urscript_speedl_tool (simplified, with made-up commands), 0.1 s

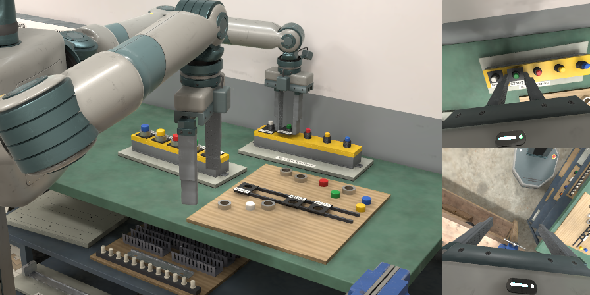R -34 509 1100, 0 100 0, 25 0 97, 128. L 184 741 1941, 0 100 0, 84 0 -54, 42. Base. Camera 820, 0 38 92, 100 0 0

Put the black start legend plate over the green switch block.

right: speedl(in_tool([0.000, 0.000, 0.000, 0.00, 0.00, 0.00]), a=5)
right: rq_move(0)
left: speedl(in_tool([0.006, 0.000, 0.012, 0.02, -0.01, 0.00]), a=5)
left: rq_move(190)
set_base([0.000, 0.000, 0.00])
